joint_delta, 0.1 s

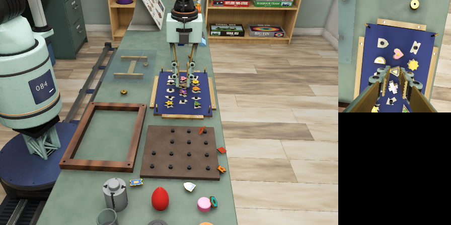R joints -11 39 111 0 30 79, 736 135 44, 0 0 -100, 93 37 0, 27. Torso joints 16. Base. Camera 1082 -745 589, -33 73 -60, 91 42 0

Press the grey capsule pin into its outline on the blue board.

R500501500499499501514 B500500500
